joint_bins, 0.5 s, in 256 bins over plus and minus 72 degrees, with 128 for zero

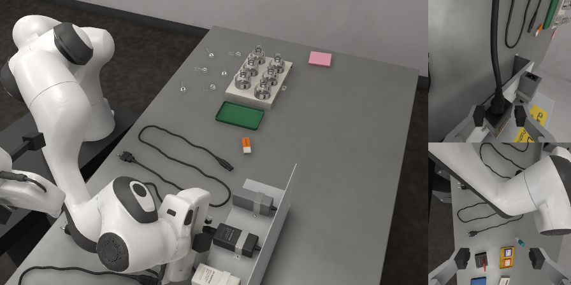R joints 18 -15 5 122 14 59 92, 531 -121 1190, 15 27 -95, 95 24 22, 80. L joints 55 51 -34 74 -21 80 39, 712 121 954, 12 75 -65, -13 66 74, 40. Camera 1051 -301 1804, -40 56 -72, 82 57 -2

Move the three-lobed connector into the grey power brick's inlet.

128 128 128 128 128 128 128 255 127 129 128 130 128 125 128 127
